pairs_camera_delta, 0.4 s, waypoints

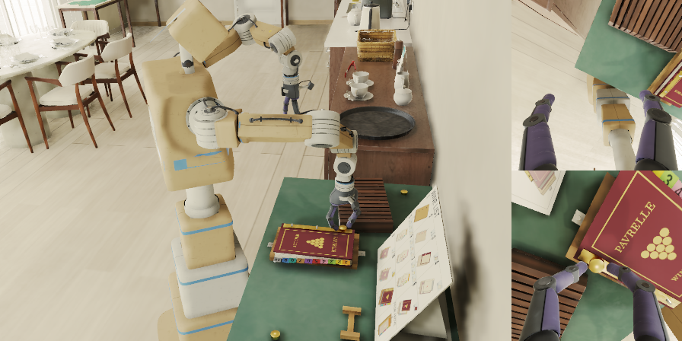R 287 181 1564, 5 87 49, -96 17 -21, 29, tips 0 -23 145, 0 22 146. L 136 -190 1783, 6 87 48, 28 45 -85, 126, tips 0 75 146, 0 -74 147. Base. Camera 1007, -6 -87 -48

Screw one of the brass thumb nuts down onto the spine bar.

R: position x=+0 y=+1 z=+0 rotation rx=-3.0 ry=-44.8 rz=-25.1 grip=+1 thumb thumb_x=+0 thumb_y=+0 thumb_z=+0 index index_x=+0 index_y=+0 index_z=+0 | L: position x=+0 y=+1 z=+0 rotation rx=+0.0 ry=+0.0 rz=+0.0 | base forward=+0 left=+0 turn_left=+0.0
